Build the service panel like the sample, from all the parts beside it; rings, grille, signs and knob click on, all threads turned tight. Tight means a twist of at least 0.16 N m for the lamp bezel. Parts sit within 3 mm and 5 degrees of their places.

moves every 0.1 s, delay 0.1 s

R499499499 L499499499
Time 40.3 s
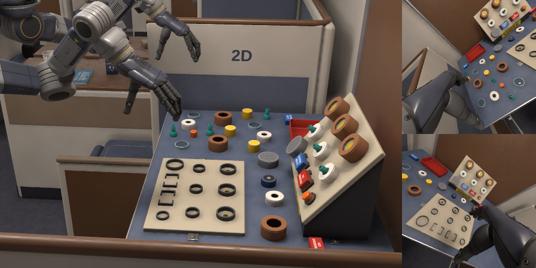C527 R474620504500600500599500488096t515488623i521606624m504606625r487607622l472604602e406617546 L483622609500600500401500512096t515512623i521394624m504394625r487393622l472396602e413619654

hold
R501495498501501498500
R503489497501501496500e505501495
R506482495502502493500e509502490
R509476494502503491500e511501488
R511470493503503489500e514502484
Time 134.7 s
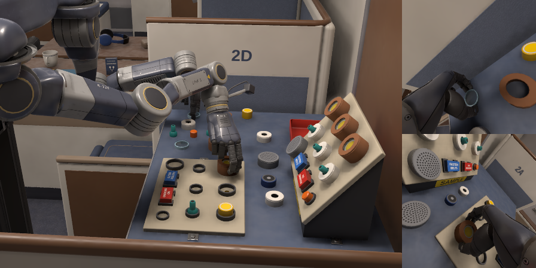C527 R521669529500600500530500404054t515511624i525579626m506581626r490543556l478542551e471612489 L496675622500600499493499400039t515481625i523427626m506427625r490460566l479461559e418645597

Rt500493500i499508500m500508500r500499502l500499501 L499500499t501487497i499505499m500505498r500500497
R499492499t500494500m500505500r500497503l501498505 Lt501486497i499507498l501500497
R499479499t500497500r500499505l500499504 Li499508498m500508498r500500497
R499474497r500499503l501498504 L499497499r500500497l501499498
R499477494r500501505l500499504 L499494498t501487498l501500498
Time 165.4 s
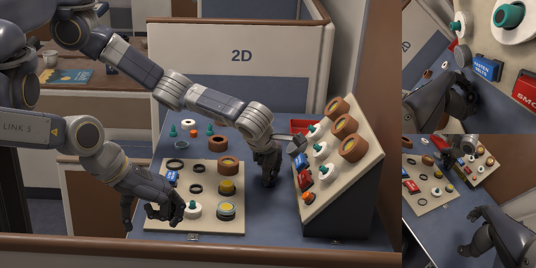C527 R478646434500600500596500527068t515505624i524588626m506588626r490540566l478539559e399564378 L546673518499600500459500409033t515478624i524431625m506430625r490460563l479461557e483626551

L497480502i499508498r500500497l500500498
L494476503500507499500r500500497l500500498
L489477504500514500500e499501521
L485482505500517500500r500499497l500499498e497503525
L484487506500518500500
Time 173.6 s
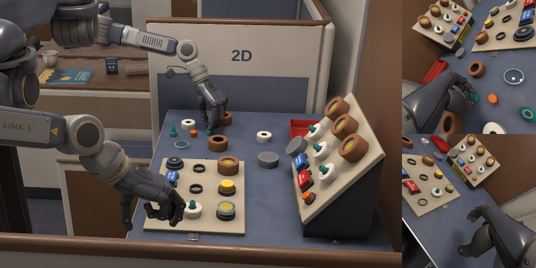C527 R478645435500600500596500527068t515505624i524588626m506588626r490540566l478539559e399564378 L509670589500600500428499570011t515466624i524440625m506440625r490460566l478461559e419604626

Lt500493498i499504499m500505499r500500499l501499499
Lt500491497i499504498m500504498r500500497l501499497
L499498499t500496499i499502499m500502499
L499489498t501496499i500503499m500502499r500500497
L498480496t501495499r500500497l500500498
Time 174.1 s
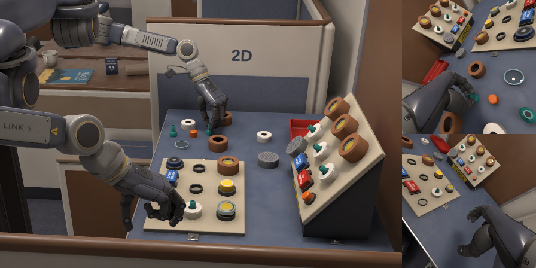C527 R478645435500600500596500527068t515505624i524588626m506588626r490540566l478539559e399564378 L509669589500600500428499570007t515464624i523442625m506442625r490459563l479460557e419604626

L496475484l500500498
L495474469m500503499r500500497l500500498e506482504
L493482456e512481504
L492492449r500499498l500499498
L492497447
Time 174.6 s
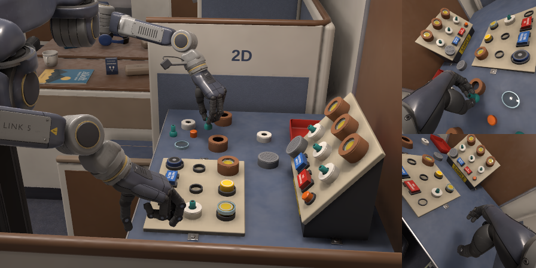C527 R478645435500600500596500527068t515505624i524588626m506588626r490540566l478539559e399564378 L507658574499600501428499570007t515464624i524442625m506442625r490460560l479460554e421596628

L492499447
L491499447r499499499
L491500446e537506493
L492501448e539512489
L493502453e536519486
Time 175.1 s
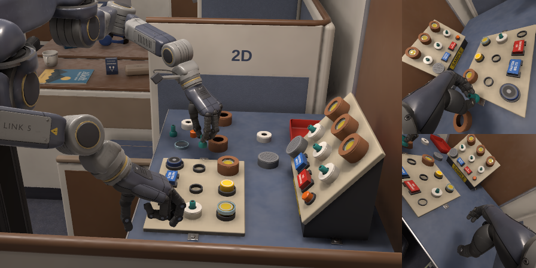C527 R478645435500600500596500528068t515505624i524588626m506588626r490540566l478539559e399564378 L502658544500600501429499570007t515464624i524442625m506442625r490458558l478459553e437596627

L494504465e527518487
L496506478e517514490
L497508490e508509494
L498508497
hold
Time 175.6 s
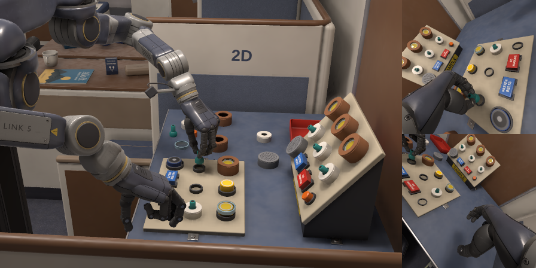C527 R478646435500600500596500527068t515505624i524588626m506588626r490540566l478539559e399564378 L500661530499600501428499570007t515464624i524442625m506442625r490458558l478459553e450604620

L500501501
hold
hold
L498502501
L497505502500500499500
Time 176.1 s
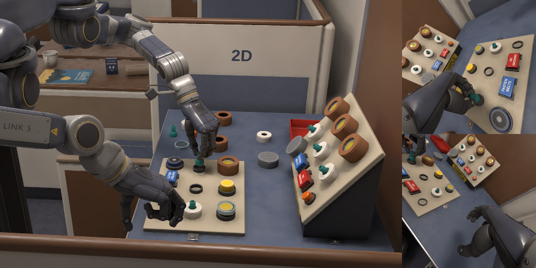C527 R478646435500600500596500527068t515505624i524588626m506588626r490540566l478539559e399564378 L501662531499600501428499570007t515464624i524442625m506442625r490458558l478459553e450605620

L498507502
L498508501
L499508500
L499506500
hold
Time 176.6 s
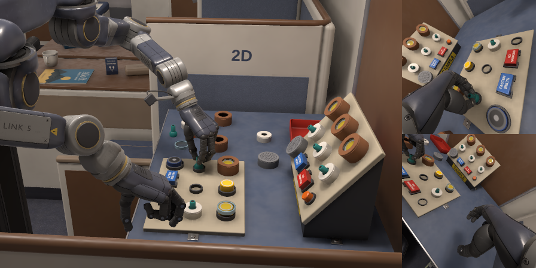C527 R478645435500600500596500527068t515505624i524588626m506588626r490540566l478539559e399564378 L500666531500600501428500570007t515464624i524442625m506442625r490458558l478459553e448607620

L500501501t502494498
hold
hold
L499499500t501496499
L499498500t500499500i500501500m500501500
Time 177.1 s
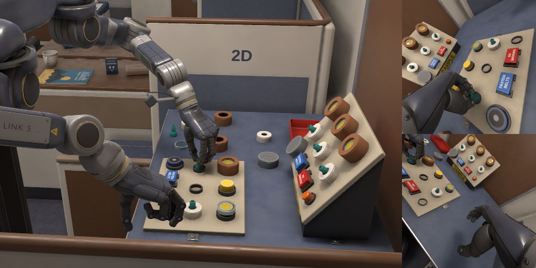C527 R478645435500600500596500527068t515505624i524588626m506588626r490540566l478539559e399564378 L500667531500600501428500570007t516464624i524442625m506442625r490458558l478459553e448608620

Lt500501500i500499500m500499500
Lt500502500i500498500m500497500
Lt500503500i500496500m500496500
L499498501t500504500i500495500m500495500
L498488503500501500500t500512500i500488500m500488500r500500502l500500502
